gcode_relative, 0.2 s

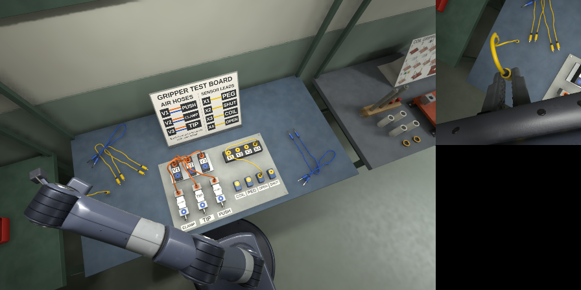R 431 425 439, 30 28 -91, 69 -72 1, 12. Base. Camera 211 95 1086, 35 -16 -92, -34 -94 3

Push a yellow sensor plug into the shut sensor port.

G91 G1 X-42.7 Y6.7 Z34.8 A3.6 B-4.5 C-11.6 S0.0
